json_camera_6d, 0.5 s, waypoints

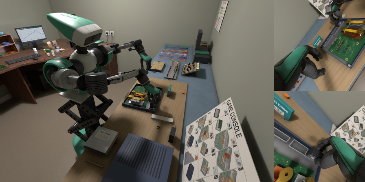R 111 70 930, -4 89 46, 93 20 -30, 23, tips 15 28 124, 23 66 125, 7 66 125, -10 43 56, -22 41 51. L 71 -190 1152, 2 83 56, -71 -38 59, 32, tips 15 -23 124, 24 -70 125, 6 -70 125, -10 -40 66, -21 -39 60. Base. Camera 644, -1 -83 -55
{"right": {"position": [0.111, 0.070, 0.930], "rotation": [0.361, -0.416, 0.835, 0.932, 0.199, -0.304], "gripper": 0.023, "thumb": [0.015, 0.028, 0.124], "index": [0.023, 0.066, 0.125], "middle": [0.007, 0.066, 0.125], "ring": [-0.010, 0.043, 0.056], "little": [-0.022, 0.041, 0.051]}, "left": {"position": [0.071, -0.190, 1.152], "rotation": [-0.702, 0.407, -0.585, -0.712, -0.379, 0.591], "gripper": 0.032, "thumb": [0.015, -0.023, 0.124], "index": [0.024, -0.070, 0.125], "middle": [0.006, -0.070, 0.125], "ring": [-0.010, -0.040, 0.066], "little": [-0.021, -0.039, 0.060]}, "base": [0.000, 0.000, 0.000]}

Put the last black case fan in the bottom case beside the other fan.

{"right": {"position": [0.112, 0.054, 0.915], "rotation": [0.363, -0.415, 0.834, 0.931, 0.200, -0.306], "gripper": 0.033, "thumb": [0.015, 0.022, 0.124], "index": [0.023, 0.071, 0.125], "middle": [0.007, 0.072, 0.125], "ring": [-0.010, 0.041, 0.060], "little": [-0.021, 0.040, 0.054]}, "left": {"position": [0.071, -0.189, 1.152], "rotation": [-0.702, 0.407, -0.585, -0.712, -0.379, 0.591], "gripper": 0.032, "thumb": [0.016, -0.023, 0.124], "index": [0.024, -0.071, 0.126], "middle": [0.006, -0.070, 0.125], "ring": [-0.010, -0.040, 0.066], "little": [-0.021, -0.039, 0.059]}, "base": [0.000, 0.000, 0.000]}
